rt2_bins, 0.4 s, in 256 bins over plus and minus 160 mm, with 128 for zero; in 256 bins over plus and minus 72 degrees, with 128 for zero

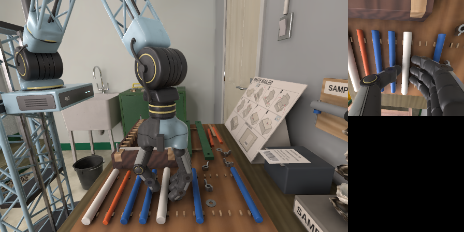R 575 -432 42, -4 1 -100, 100 -7 -4, 21, tips 0 -24 176, 30 22 178, 0 21 178, -30 21 178. Camera 596 -820 322, 3 96 -27, 100 -4 -5

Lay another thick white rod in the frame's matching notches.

0 128 128 122 128 128 128 220 128 128 128 128 128 128 128 128 128 128 128 128
